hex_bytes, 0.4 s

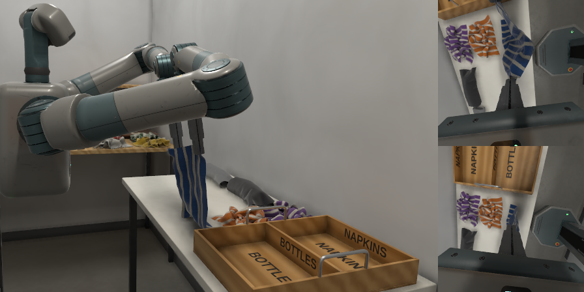R -50 198 1167, 16 98 7, -90 17 -39, 2. L -123 220 1341, 16 99 7, -91 17 -39, 2. Base. Camera 445, 1 16 99, 100 -4 0

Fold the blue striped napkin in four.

44578F71C8427EA802FFF44378771F81D80E801FFF800800800
